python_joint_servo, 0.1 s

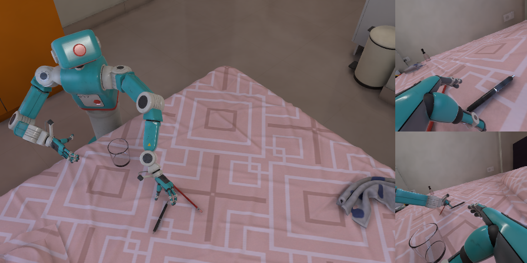R joints 62 33 -37 110 -91 52 -132, 394 24 144, -38 86 -35, 91 40 1, 63, tips 10 -25 70, 14 87 70, 2 88 71, -9 88 68, -20 83 54. L joints -57 137 33 67 39 -36 151, 555 353 36, 58 -5 -82, -36 -91 -19, 63, tips 10 3 83, 16 -70 82, 4 -69 82, -6 -26 44, -14 -26 39. Torso joints 16. Camera 1233 499 1181, -66 -2 -75, -3 100 -1
right.servo_j([1.078, 0.577, -0.641, 1.921, -1.595, 0.906, -2.300])
right.gripper.move(0.063)
right.move_thumb(0.010, -0.025, 0.070)
right.move_index(0.014, 0.087, 0.070)
right.move_middle(0.002, 0.088, 0.071)
right.move_ring(-0.009, 0.088, 0.068)
right.move_little(-0.020, 0.083, 0.054)
left.servo_j([-0.999, 2.389, 0.569, 1.162, 0.680, -0.620, 2.633])
left.gripper.move(0.063)
left.move_thumb(0.010, 0.003, 0.083)
left.move_index(0.016, -0.070, 0.082)
left.move_middle(0.004, -0.069, 0.082)
left.move_ring(-0.006, -0.026, 0.044)
left.move_little(-0.014, -0.026, 0.039)
torso.move(0.016)

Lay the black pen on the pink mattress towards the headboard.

right.servo_j([1.079, 0.578, -0.640, 1.922, -1.595, 0.907, -2.298])
right.move_index(0.014, 0.088, 0.070)
right.move_ring(-0.008, 0.088, 0.069)
left.servo_j([-0.794, 2.296, 0.534, 1.390, 0.700, -0.731, 2.561])
left.move_thumb(0.010, 0.008, 0.081)
left.move_index(0.016, -0.071, 0.082)
left.move_little(-0.013, -0.026, 0.039)
